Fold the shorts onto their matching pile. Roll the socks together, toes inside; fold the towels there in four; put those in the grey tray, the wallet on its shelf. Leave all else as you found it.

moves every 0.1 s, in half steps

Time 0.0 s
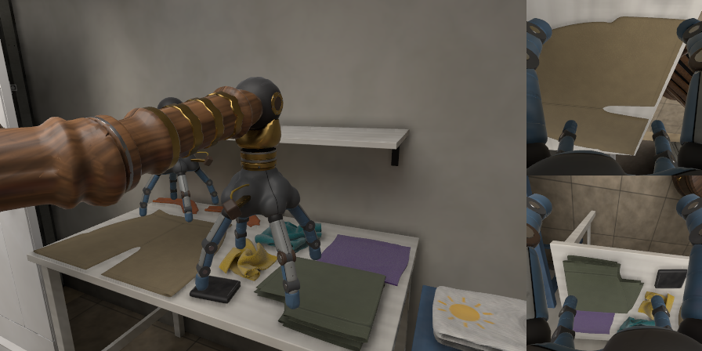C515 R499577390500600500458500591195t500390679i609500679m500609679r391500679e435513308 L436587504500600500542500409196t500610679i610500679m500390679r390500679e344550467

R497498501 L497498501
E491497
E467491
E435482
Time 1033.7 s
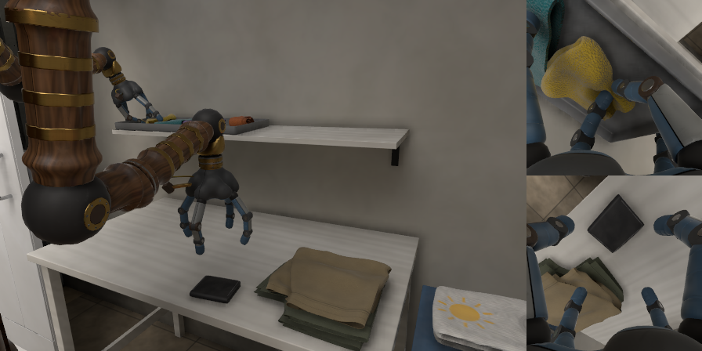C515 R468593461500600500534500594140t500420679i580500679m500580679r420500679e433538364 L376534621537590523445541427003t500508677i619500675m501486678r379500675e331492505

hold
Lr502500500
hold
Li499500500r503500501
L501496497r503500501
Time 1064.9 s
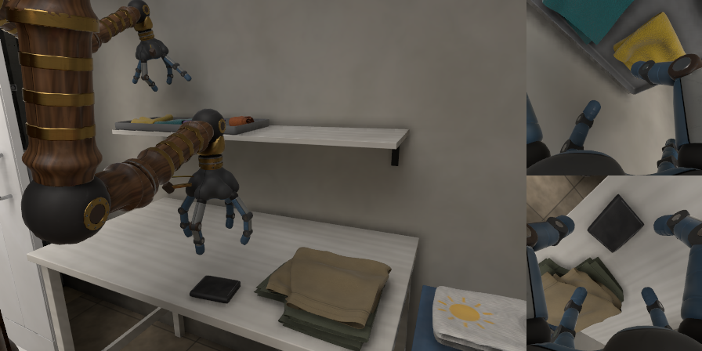C515 R468593461500600500534500594140t500420679i580500679m500580679r420500679e432538364 L397495631513595527460530414070t500544679i646500657m500456679r354500658e350465520

L540484508502482499500
L537488506503484501500
L527492504503488501500
L519494501500492500500
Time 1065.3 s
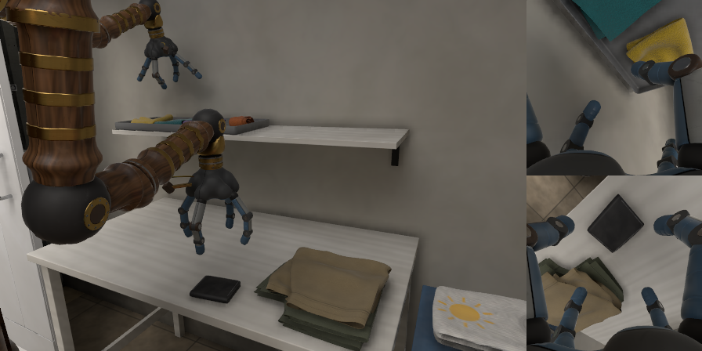C515 R468593461500600500534500594140t500420679i580500679m500580679r420500679e432538364 L403493633510595529469531410070t500544679i646500657m500456679r354500658e357460521

L508496498500496500500
hold
hold
R499502498t500505500i495500500m500495500r505500500 L495494482502500499500
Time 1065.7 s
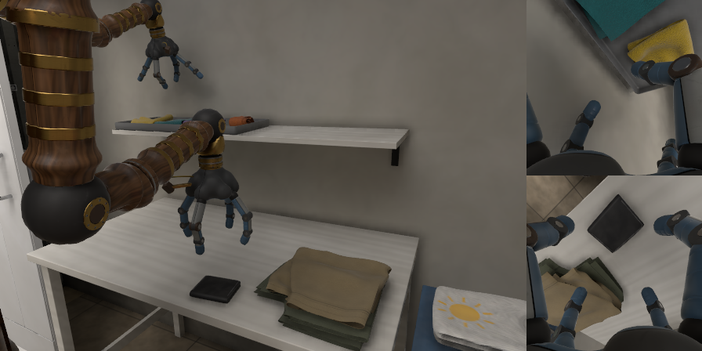C515 R468593461500600500534500594140t500420679i580500679m500580679r421500679e432538364 L404493633510595529470531410070t500544679i646500657m500456679r354500658e358458521

R498506496 L491492469504502498500
R499508494i495500500m500495500r505500500 L483492455505502497500
R497510495t500503500 L476490445505502497500e461558482
R497514495i494500500m500494500r506500500 L476490440504502495500e460556480
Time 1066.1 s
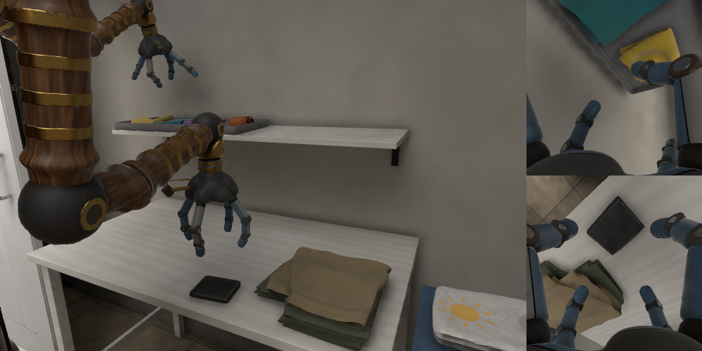C515 R467595461500600500534500594129t500426679i574500679m500574679r426500679e431538364 L400491624512593534470536412070t500544679i646500657m500455679r354500658e350471517

R498514496i499500500m500499500r501500500 L476492440504504495500
R498514496 L477496442504504495500
R498516496 L475496443504502495500
R498516496 L476496440503502496500
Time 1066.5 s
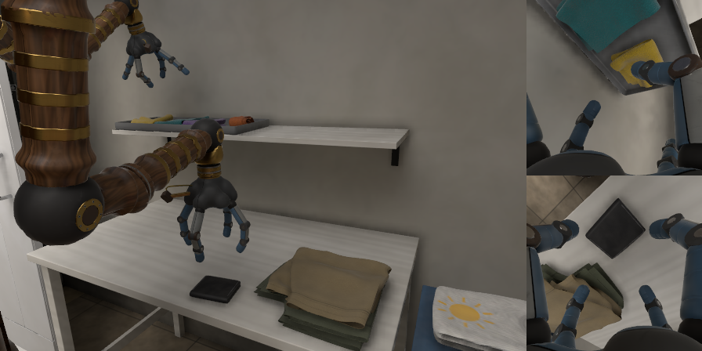C515 R467599461500600500534500594127t500426679i573500679m500573679r427500679e431538363 L394490611516591538470541414070t500544679i646500657m500455679r354500658e343485511

R498514496 L474498441504502498500
R498514496 L474498441505502497500
R498514496 L476498445504502495500
R498508496 L486498464501502497500
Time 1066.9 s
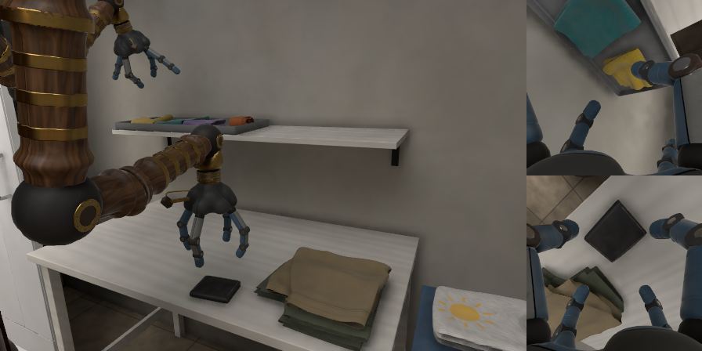C515 R466602461500600500534500594127t500426679i573500679m500573679r427500679e430538363 L390490601519589541470545416070t500544679i646500657m500455679r354500658e338496503

hold
hold
hold
R501500497
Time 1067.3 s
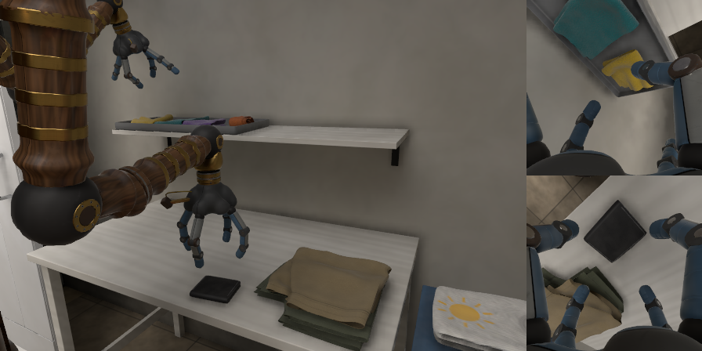C515 R466602461500600500534500594127t500426679i573500679m500573679r427500679e430538363 L389491600519589541469545416070t500544679i646500657m500455679r354500658e338496502

hold
L499496494
R502500495
hold
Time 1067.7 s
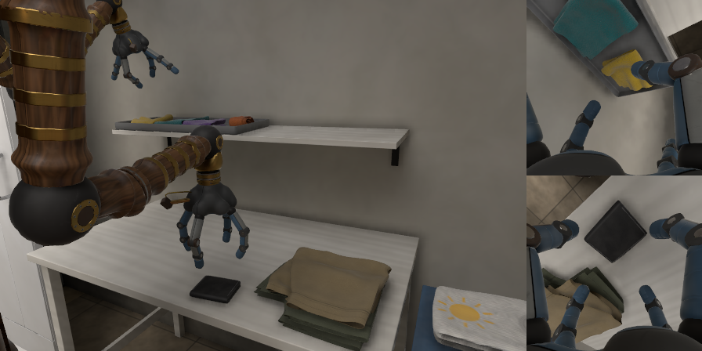C515 R466603461500600500534500594127t500426679i573500679m500573679r427500679e430538363 L389490600519589541469545416070t500544679i646500657m500455679r354500658e338496502

L501498497
hold
R501498497
R501502497 L495498482502502499500
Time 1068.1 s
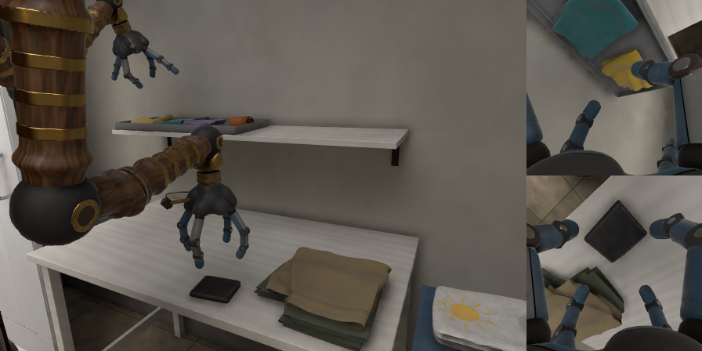C515 R466603461500600500534500594127t500426679i573500679m500573679r427500679e430538363 L389490600520589541469545416070t500544679i646500657m500455679r354500658e338496503

R499508498 L484498461504502498500
R498514496 L477502447504502498500
R498516496501500497500 L477506442504502498500
R498518496 L477514442504500498500e480538461
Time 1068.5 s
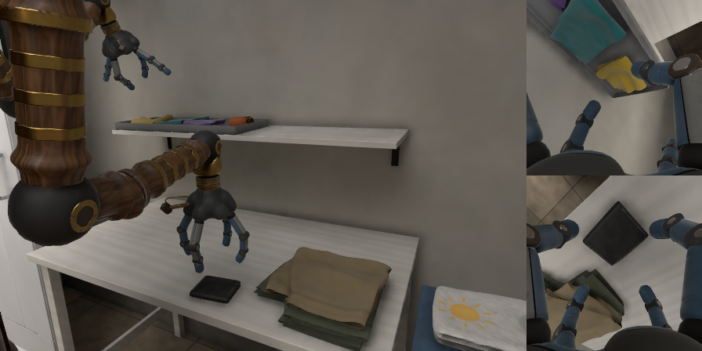C515 R466606461501600500534500594127t500426679i573500679m500573679r427500679e429538363 L384492589522587543469548418070t500544679i646500657m500455679r354500658e335504496

R498518496 L478518444504500498500
R501518497 L477520447504502498500
R501516497 L479524446
R501516497 L479526448502502499500
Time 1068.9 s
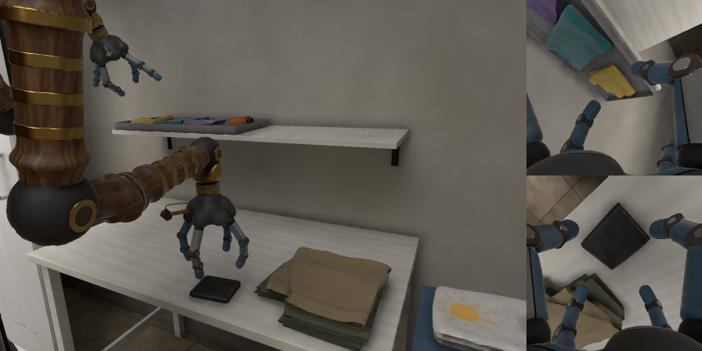C515 R466610461501600500534500594127t500426679i573500679m500573679r427500679e429537362 L379497577523586546469551420070t500544679i646500657m500455679r354500658e331513485

R498516496 L479526448504502498500
R498516496 L478528448
R498516496 L479530450502500499500
R499518498 L480530452504502498500
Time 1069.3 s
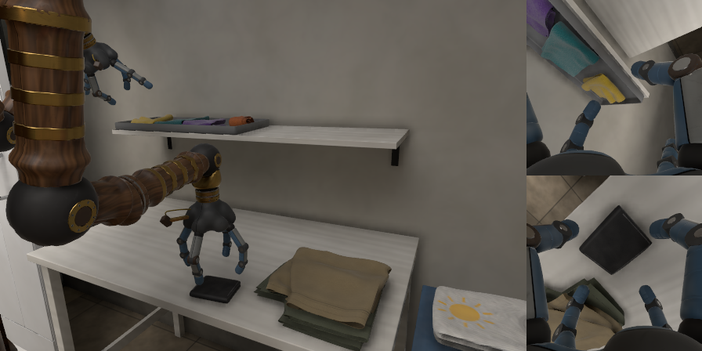C515 R465613461501600500534500594127t500426679i573500679m500573679r427500679e429537362 L374503568525584548469553421070t500544679i646500657m500455679r354500658e331522472

R499518498 L480532452504502498500
R501516497 L481532451
R501516497 L481532451502500499500
R501516497e503500505 L480534452
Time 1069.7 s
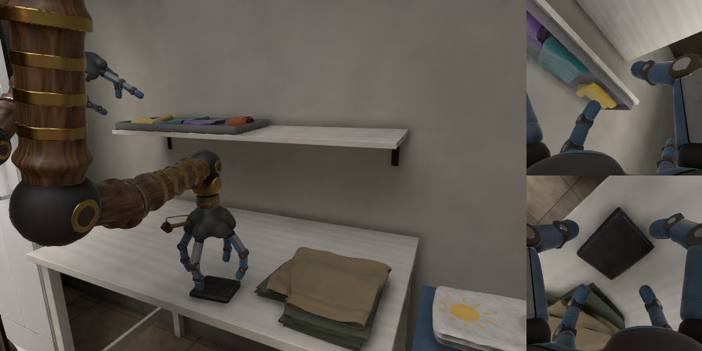C515 R465618461501600500534500594127t500426679i573500679m500573679r427500679e430538363 L369511557527583550469556423070t500544679i646500657m500455679r354500658e332530457

R501516497e501500506 L480536454
R501516497 L483536455498502501500
R501516497 L483538455
R501514497 L482540457
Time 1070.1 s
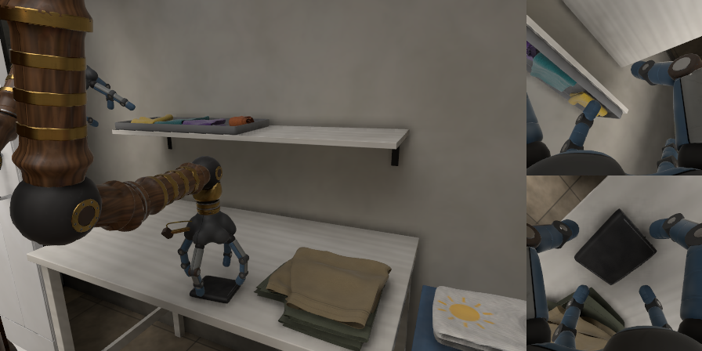C515 R465622461501600500534500594127t500426679i573500679m500573679r427500679e430538363 L365520547527583549468556423070t500544679i646500657m500455679r354500658e336536443

R501514497 L483542459499502503500
R501514497 L486542460
R501514497 L487544462498500501500
R501514497 L485544463496500502500
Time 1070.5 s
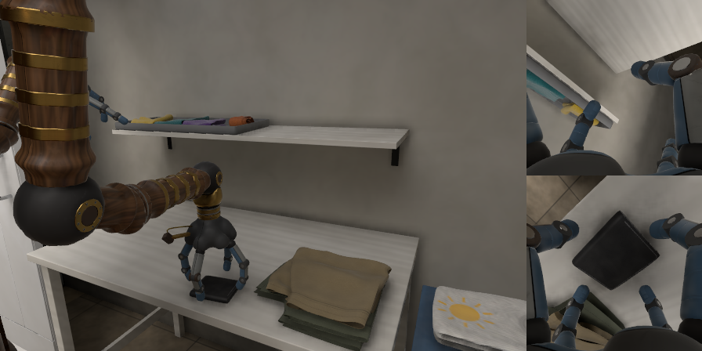C515 R465625461501600500534500594127t500426679i573500679m500573679r427500679e431538363 L361530539527584548467555423070t500544679i646500657m500455679r354500658e342539428

R501512497 L485544463
R501512497 L486546464
R502512499 L489548465498502501500
R502512499 L488546468
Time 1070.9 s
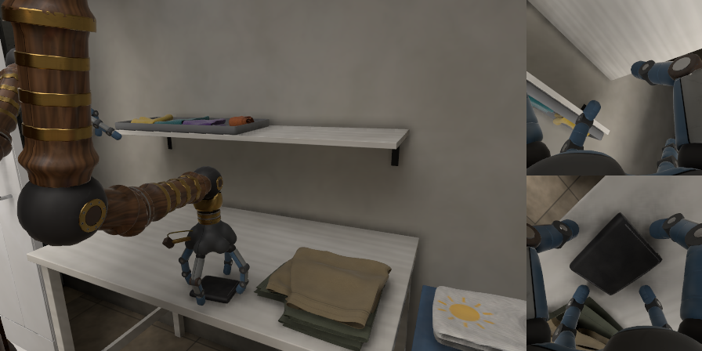C515 R465628461501600500534500594127t500426679i573500679m500573679r427500679e432538364 L358541532527584547466554423070t500544679i646500657m500455679r354500658e348539415

R501510497 L490542472
R499508498 L492534477
R499504498 L494522485
R501502497 L497512490
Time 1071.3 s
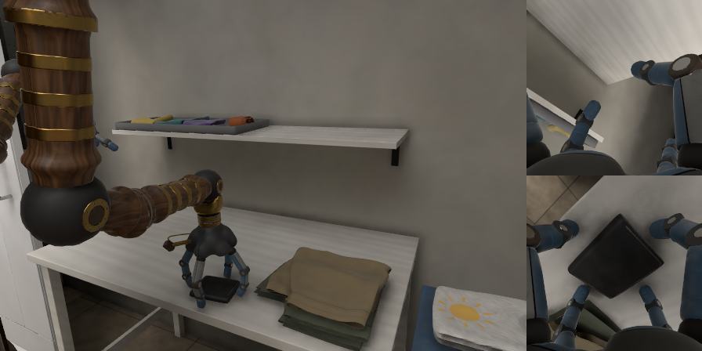C515 R465630461501600500534500594127t500426679i573500679m500573679r427500679e433538364 L357547528527584547466553423070t500544679i646500657m500455679r354500658e352539406

hold
L500500496
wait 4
L500500500
hold
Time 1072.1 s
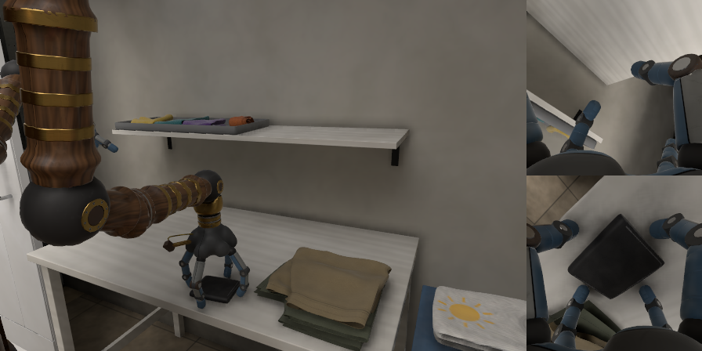C515 R465630461501600500534500594127t500426679i573500679m500573679r427500679e433538364 L356548528527584546466553423070t500544679i646500657m500455679r354500658e352539405

hold
hold
Rt500504500i495500500m500495500r505500500
hold
Rt500505500i495500500m500495500r505500500
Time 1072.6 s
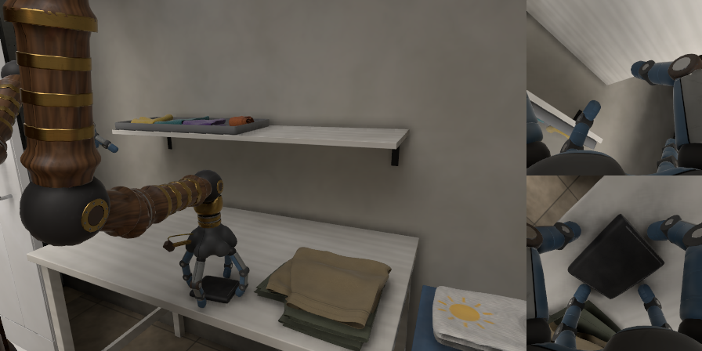C515 R465630461501600500534500594120t500430679i569500679m500570679r431500679e433538364 L356548528527584546466553423070t500544679i646500657m500455679r354500658e352539405

Rt500505500i495500500m500495500r505500500
Rt500505500i495500500m500495500r505500500 L501498497
Rt500505500i495500500m500495500r505500500
Rt500505500i495500500m500495500r505500500
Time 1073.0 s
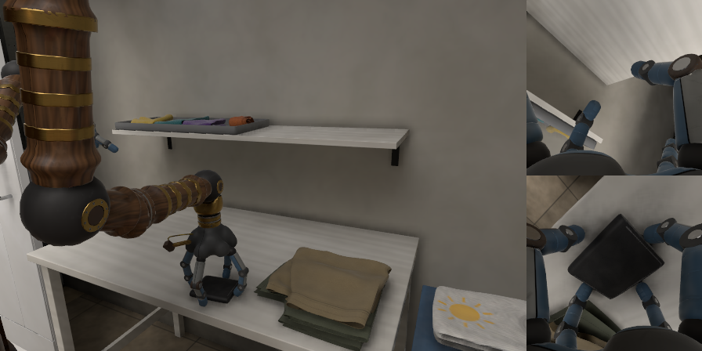C515 R465630461501600500534500594108t500436679i564500679m500564679r436500679e433538364 L357548528527585546466553423070t500544679i646500657m500455679r354500658e352539405

Rt500505500i495500500m500495500r505500500
Rt500506500i499500500m500495500r500500499
Rt500506500m500495500
Rt500506500m500495500
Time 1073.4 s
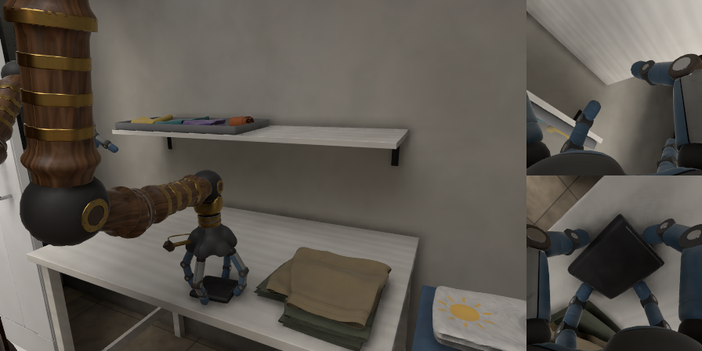C515 R465630461501600500534500594096t500443679i563500679m500559679r436500678e433538364 L356548528527585546466553423070t500544679i646500657m500455679r354500658e352539405

Rt500506500m500495500
Rt500506500m500495500r500500501
Rt500506500m500500499
Rt500504499i495500499m500495499r504500500
Rt500509496i485500497m500485496r514500497
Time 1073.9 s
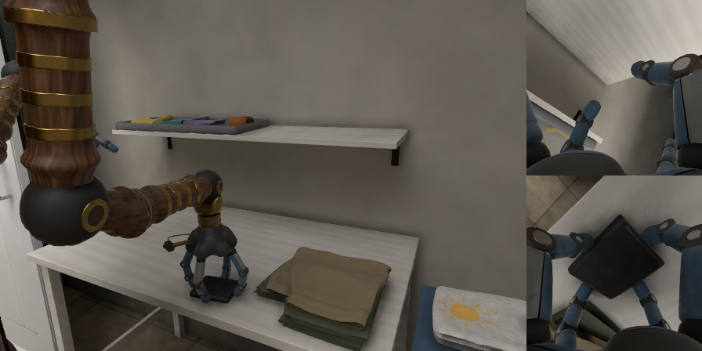C515 R465630461501600500534500594089t500449680i563500679m500557679r435500679e433538364 L356548528527584546466553423070t500544679i646500657m500455679r354500658e352539405

Rt500515494i476500494m500475493r523500495
Rt500517494i474500494m500473492r525501494
Rt500516495
hold
Rm501476493
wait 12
Ri476502494r523502495
hold
hold
hold
hold
hold
hold
hold
hold
hold
R500498500
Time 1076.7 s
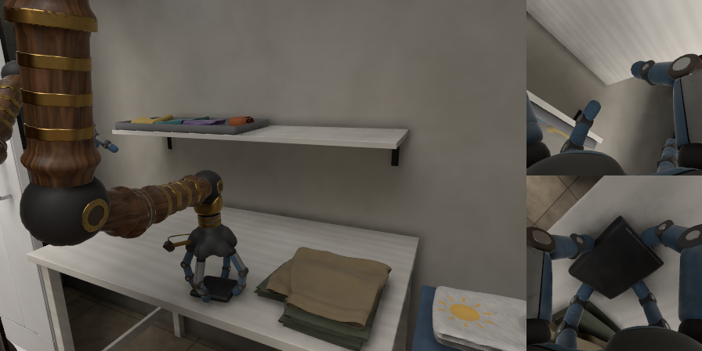C515 R465630461501600500534500594083t500451678i560500678m500554678r438500678e433538364 L357548528527585546466553423070t500544679i646500657m500455679r354500658e352539405

hold
hold
hold
R501484497
R501468497501500502500
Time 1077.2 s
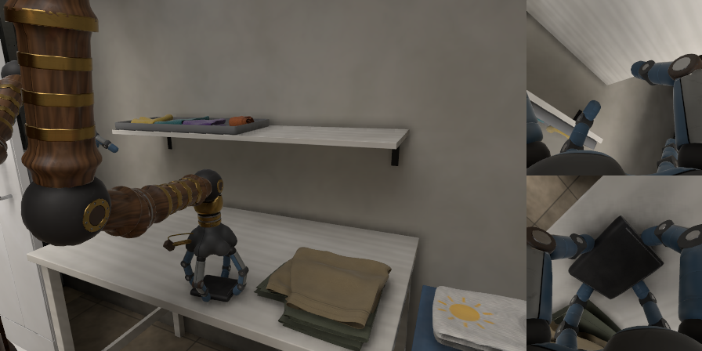C515 R465629461501600500534500594083t500451678i560500678m500554678r438500678e433538364 L357548528527585546466553423070t500544679i646500657m500455679r354500658e352539405

R501450497
R502438499502500499500e483498498
R502434499502500499500e484498499 Le506500503
R502434499503500501500e490498498
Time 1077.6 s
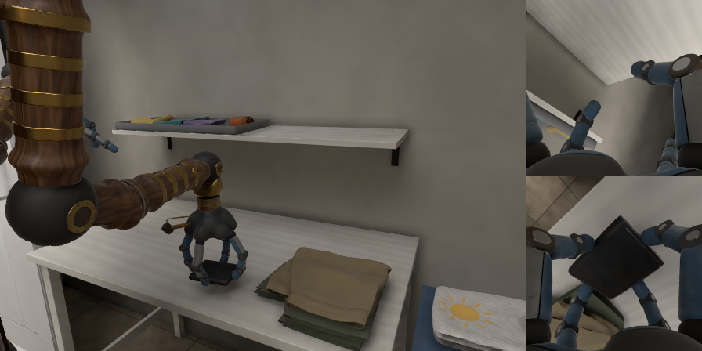C515 R466618461501600501534498594083t500451678i560500678m500554678r438500678e428537363 L357548528527584546466553423070t500544679i646500657m500455679r354500658e353539406

R508434503505502497500e491498496
R509436504507502496500e489498497
R511438508509502495500t500514496i476503494m501475492r523502495
R514438510509502495500
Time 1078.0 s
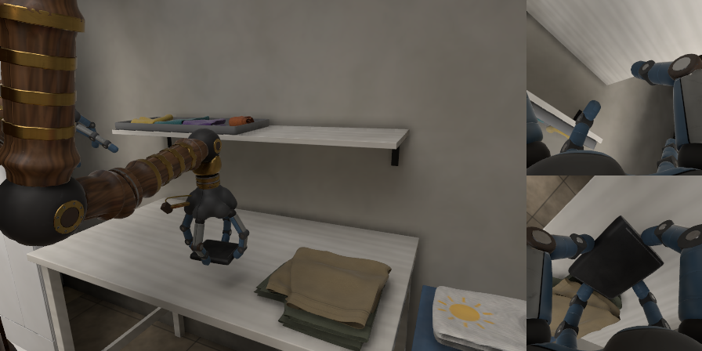C515 R467604462502600506535493593083t500451678i560500678m500554678r438500678e425537361 L356548528527585546466553423070t500544679i646500657m500455679r354500658e353539406

R516438514509502495500
R518440518509502495500
R520442517509502495500
R520440517510502497500
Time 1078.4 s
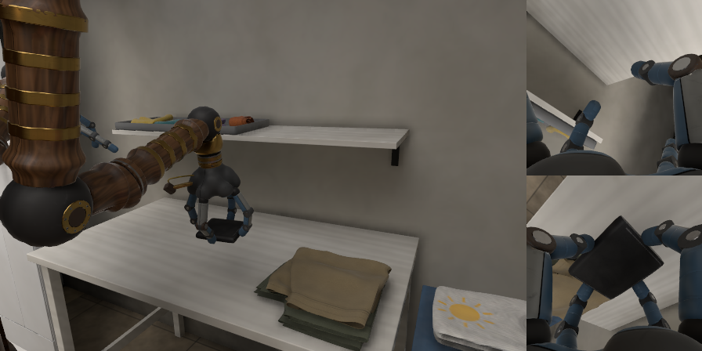C515 R472589467507599514536485592083t500451678i561500678m500554678r438500678e428537362 L356548528527585546466553423070t500544679i646500657m500455679r354500658e353539406

R520440517510500497500e515502508
R520440517511500494500
R518440513509502495500
R518440513509502495500
